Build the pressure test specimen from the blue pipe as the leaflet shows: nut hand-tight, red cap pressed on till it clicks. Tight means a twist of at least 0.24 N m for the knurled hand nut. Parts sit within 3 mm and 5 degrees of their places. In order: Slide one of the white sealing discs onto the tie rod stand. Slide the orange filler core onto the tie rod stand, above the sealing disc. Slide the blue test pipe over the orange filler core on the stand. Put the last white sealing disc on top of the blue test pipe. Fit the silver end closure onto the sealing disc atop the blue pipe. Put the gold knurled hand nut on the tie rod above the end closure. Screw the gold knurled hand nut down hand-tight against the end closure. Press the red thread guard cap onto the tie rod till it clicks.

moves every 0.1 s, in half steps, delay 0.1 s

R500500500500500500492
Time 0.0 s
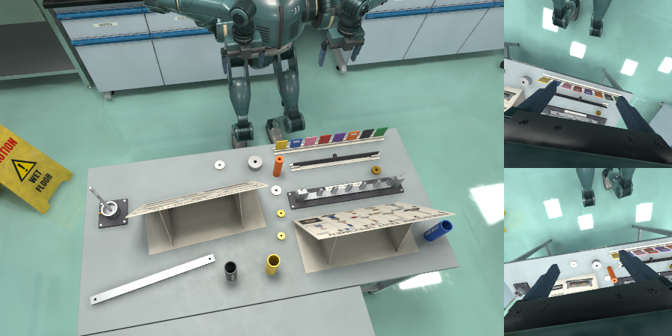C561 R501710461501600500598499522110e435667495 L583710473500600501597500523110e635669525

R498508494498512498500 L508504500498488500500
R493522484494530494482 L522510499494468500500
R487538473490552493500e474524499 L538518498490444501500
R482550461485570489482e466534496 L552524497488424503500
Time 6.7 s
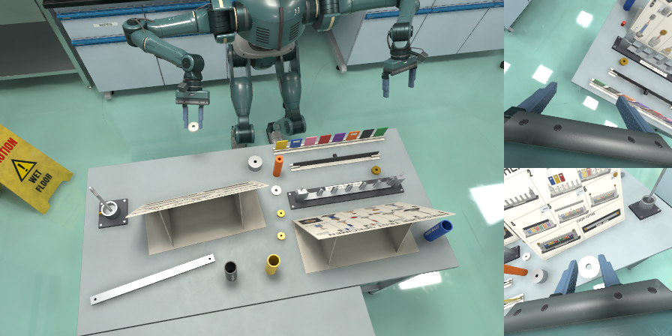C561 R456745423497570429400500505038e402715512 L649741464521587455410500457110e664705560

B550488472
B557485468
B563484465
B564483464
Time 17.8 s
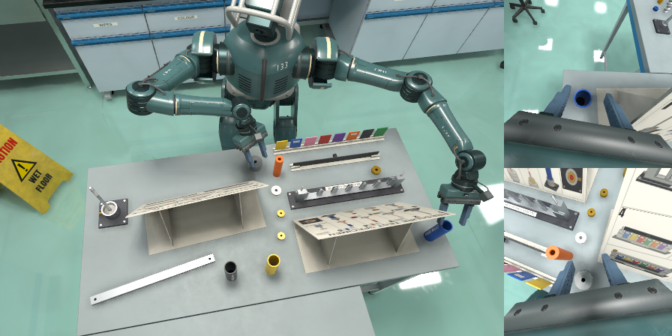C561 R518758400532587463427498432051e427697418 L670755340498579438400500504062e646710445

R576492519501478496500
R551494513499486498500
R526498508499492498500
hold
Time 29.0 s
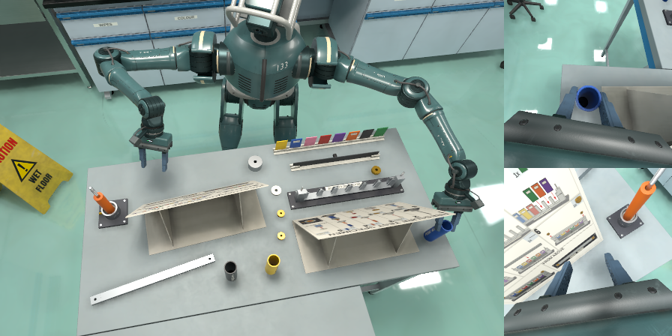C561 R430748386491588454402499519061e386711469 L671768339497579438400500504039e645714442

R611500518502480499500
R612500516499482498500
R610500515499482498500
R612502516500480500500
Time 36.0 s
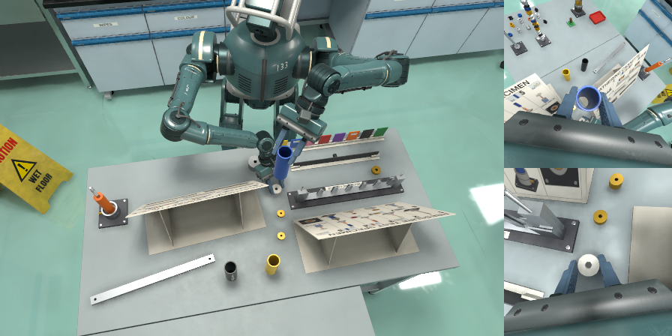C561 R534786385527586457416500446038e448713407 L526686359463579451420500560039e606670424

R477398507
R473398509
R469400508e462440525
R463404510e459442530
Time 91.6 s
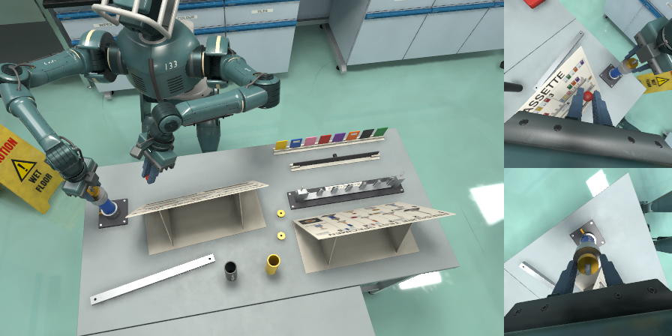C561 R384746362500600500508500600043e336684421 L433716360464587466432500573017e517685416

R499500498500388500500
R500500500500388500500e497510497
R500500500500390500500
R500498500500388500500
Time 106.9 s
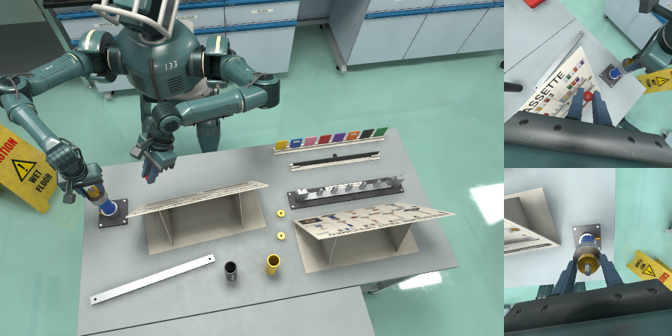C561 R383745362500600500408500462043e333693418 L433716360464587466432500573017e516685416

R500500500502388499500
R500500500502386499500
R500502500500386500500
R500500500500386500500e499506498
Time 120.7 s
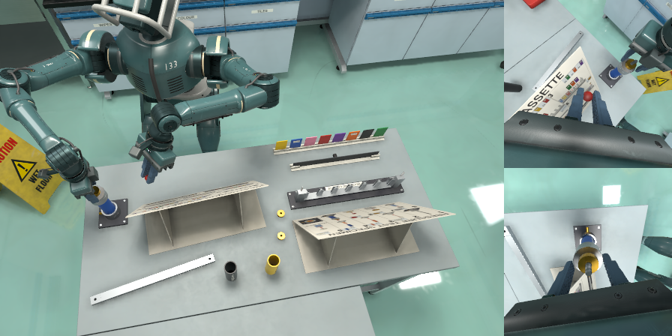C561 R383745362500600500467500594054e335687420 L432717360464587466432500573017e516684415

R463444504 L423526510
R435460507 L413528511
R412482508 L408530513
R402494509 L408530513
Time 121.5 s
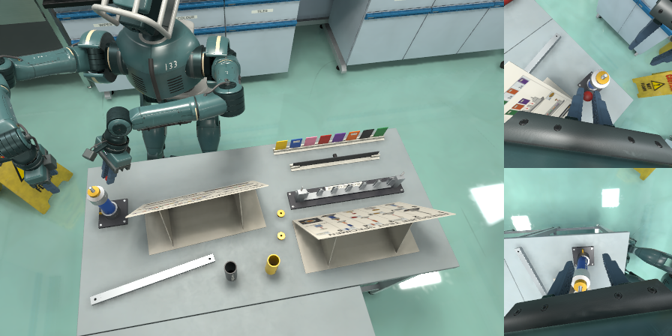C561 R356733365500600500467500594054e321685431 L398728365464587466432500573017e489685407

R457498504 L459512505
R478498503 L480506502
hold
hold
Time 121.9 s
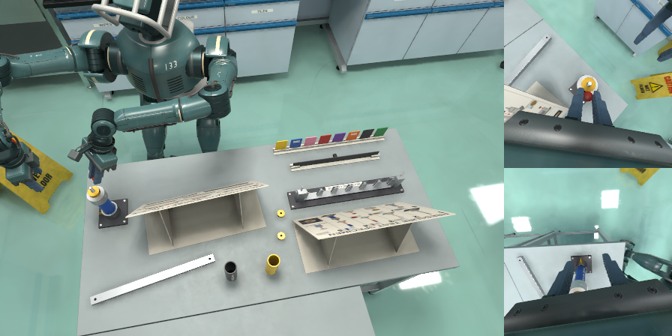C561 R346733366500600500467500594054e316687435 L389731366464587466432500573017e480686407

hold
L489502491
L477504482
L472506480
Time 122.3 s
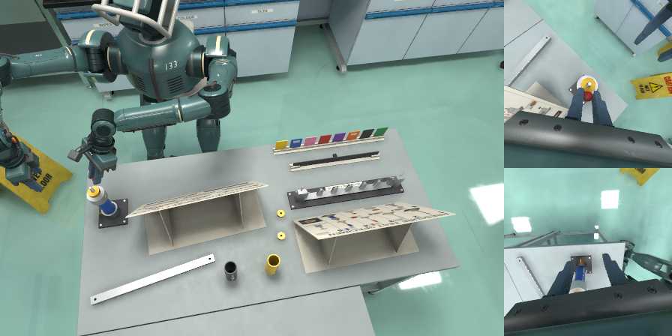C561 R346733366500600500467500594054e316686435 L388731365464587466432500573017e480686407

L477506482
L488510489
L494516496
L499520498
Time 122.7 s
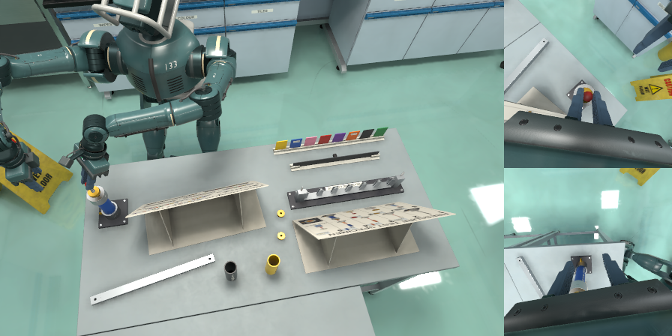C561 R346733366500600500467500594054e316686435 L383733362464587466432500573017e474688406

L500520500e504502499
L502512499e504498501
L500504500
hold
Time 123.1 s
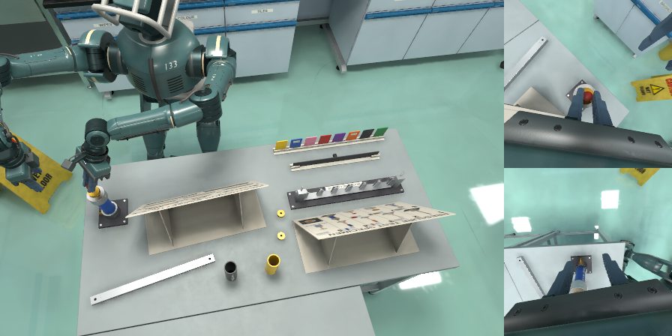C561 R346733366500600500467500594054e316686435 L383737362464587466432500573017e474689406

L500500500
L500502500
L500508500
L500516500
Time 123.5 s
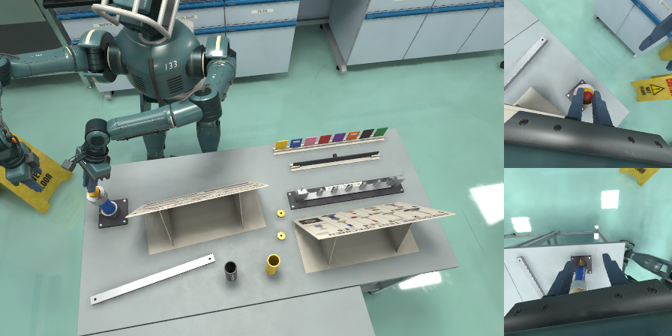C561 R346733366500600500467500594054e316686435 L383737362464587466432500573017e474689406

L500522500
L500528500502500499500
L500530500
hold
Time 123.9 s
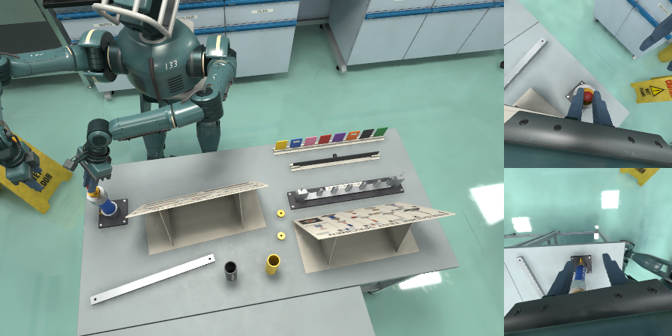C561 R346732366500600500467500594054e316686435 L383737362462585464432500573017e475689406

hold
L500520500
L500510500
L500502500
L500496500
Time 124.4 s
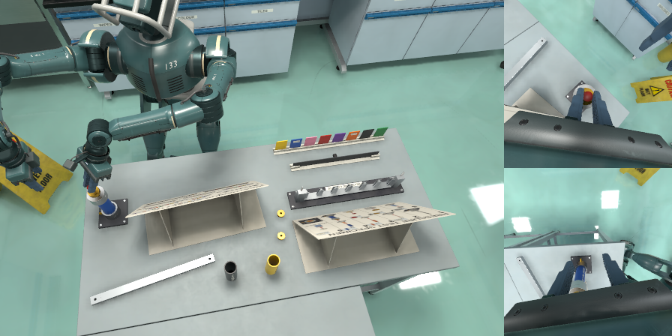C561 R346733366500600500467500594054e316687435 L383737362462586465432500573017e475689406

L500494500
hold
hold
R500500500 L500494500498500501519
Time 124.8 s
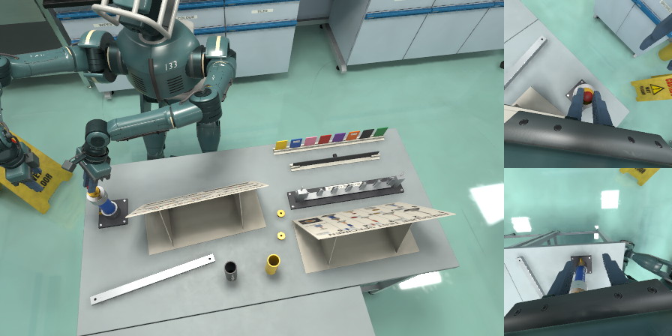C561 R346733366500600500467500594054e316686435 L383737362464587466432500573017e474689406

hold
hold
hold
hold
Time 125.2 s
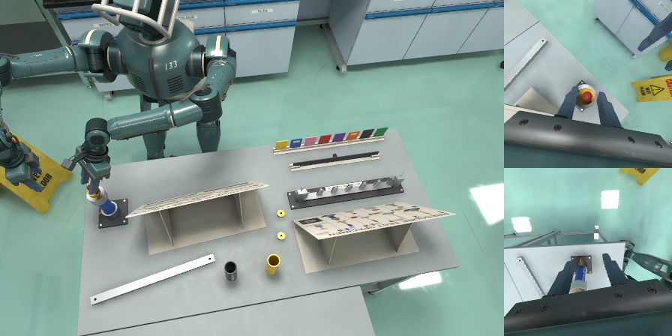C561 R346733366500600500467500594054e316686435 L383736362463586465432500573036e474689406

hold
L506494504
L511480509
L519462519
L528450533
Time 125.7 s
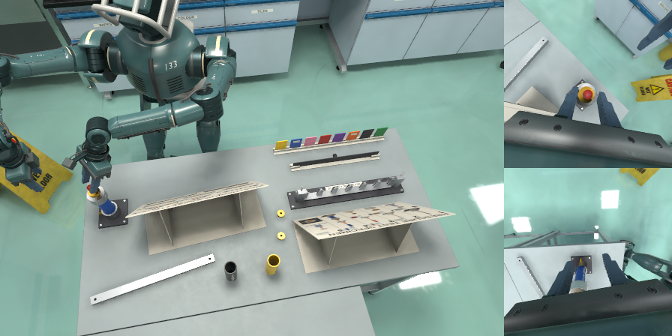C561 R346733366500600500467500594054e316686435 L384735363463586465432500573036e476688406

L536448539
L536452541
L531462536
L522472529
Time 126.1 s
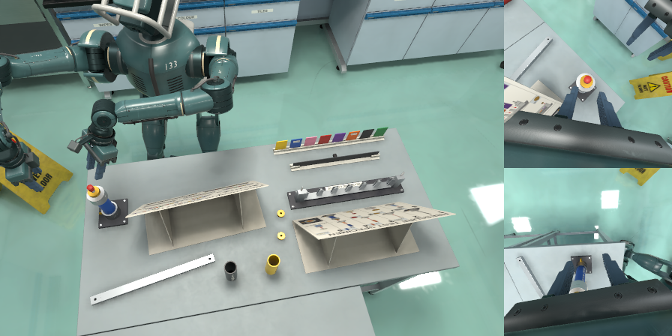C561 R346733366500600500467500594054e316686435 L391724370463586465432500573036e483681409

L514484517
hold
hold
L500500500
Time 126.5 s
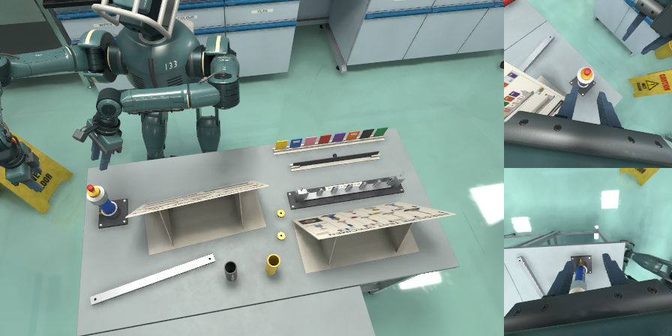C561 R346733366500600500467500594054e316686435 L394720374463586465432500573036e487679410

hold
L500500500
hold
hold
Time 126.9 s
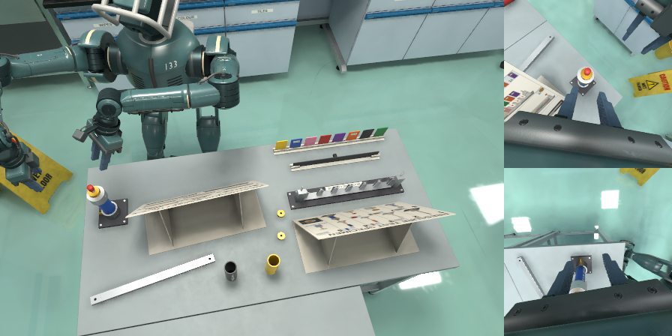C561 R346733366500600500467500594054e316686435 L394720374463586465432500573036e487679410

hold
hold
hold
hold
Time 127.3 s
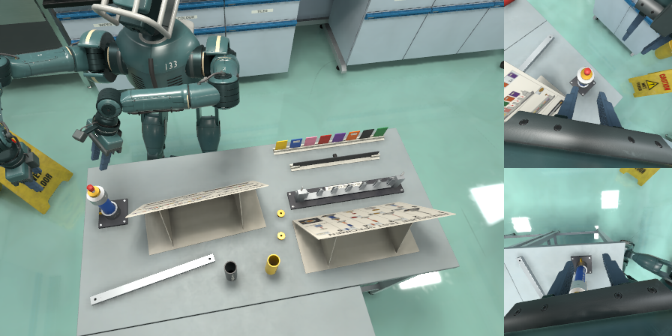C561 R346733366500600500467500594054e316686435 L394720374463586465432500573036e487679410

done
